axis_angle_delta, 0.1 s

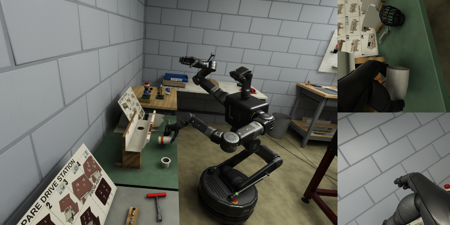R 452 -295 568, 94 30 -16, 34 -87 35, 96, tips 15 -12 123, 21 106 124, 4 106 125, -13 107 122, -28 104 102. L 641 -28 71, 50 29 -81, -28 95 17, 49, tips 15 -14 124, 23 -77 125, 6 -81 125, -10 -43 56, -22 -42 50. Base. Camera 1085 1005 772, -35 -85 -40, -94 34 9

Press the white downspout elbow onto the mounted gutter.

right position: 0.0 0.0 0.0; rotation: -0.78 -0.62 0.05 0.1
left position: 1.8 2.6 0.8; rotation: 0.06 0.42 -0.90 12.2; gripper: 3.4; thumb: 0.1 -1.7 -0.3; index: 0.0 0.4 -0.1; middle: -0.1 1.1 -0.2; ring: 0.0 0.0 0.0; little: 0.1 0.1 0.1
